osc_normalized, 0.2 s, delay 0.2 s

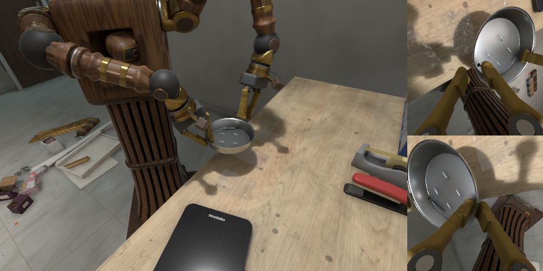R 417 255 96, -7 43 -90, 17 -88 -44, 4. L 350 387 122, 27 -32 -91, 58 -70 42, 22. Camera 916 208 499, -79 6 -61, 12 99 -6

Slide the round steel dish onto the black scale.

[0.000, 0.000, 0.000, 0.000, 0.000, 0.000, 1.00, 0.012, -0.010, -0.036, 0.000, 0.000, 0.000, 0.56]
